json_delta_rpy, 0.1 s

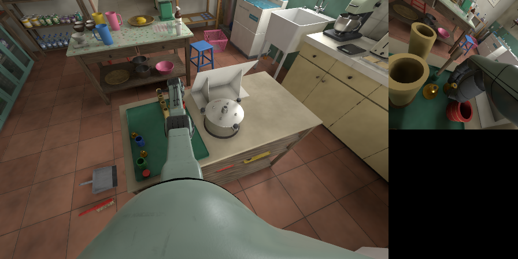R 901 -22 812, 0 0 -100, 98 -20 0, 14, tips 20 38 149, 31 72 150, 9 70 151, -13 48 80. Base. Head -9 54. Camera 102 -12 1544, 58 -10 -81, -16 -99 0

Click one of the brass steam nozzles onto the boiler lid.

{"arm": {"grip": 0.00, "thumb": {"thumb_x": 0.4, "thumb_y": 6.9, "thumb_z": -1.9}, "index": {"index_x": -0.1, "index_y": -3.2, "index_z": -1.1}, "middle": {"middle_x": -0.4, "middle_y": -3.0, "middle_z": -1.3}, "ring": {"ring_x": 0.0, "ring_y": 0.1, "ring_z": -2.8}}}
